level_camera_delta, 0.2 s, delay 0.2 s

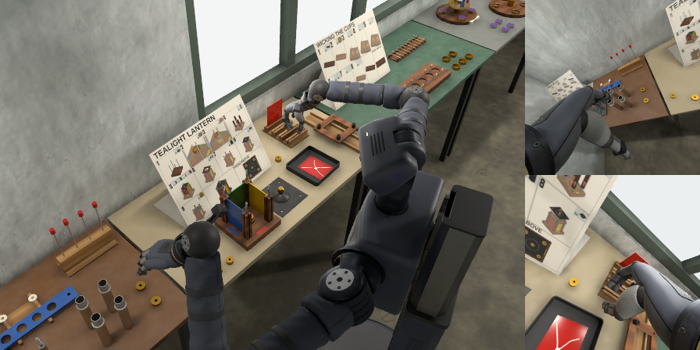R 118 1165 1435, 6 100 -7, -74 9 67, 27, tips 15 26 124, 23 68 126, 6 67 125, -10 40 66, -21 39 59. L -205 939 641, 0 100 0, 90 0 -44, 96, tips 15 12 123, 21 -106 124, 4 -106 125, -13 -107 122, -28 -104 102. Base. Camera 1287, 0 70 71, 100 0 0

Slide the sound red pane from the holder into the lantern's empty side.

R447467600505502504489t501508498i500494499m500495498r500500498l500500499 L500500500 B500500500
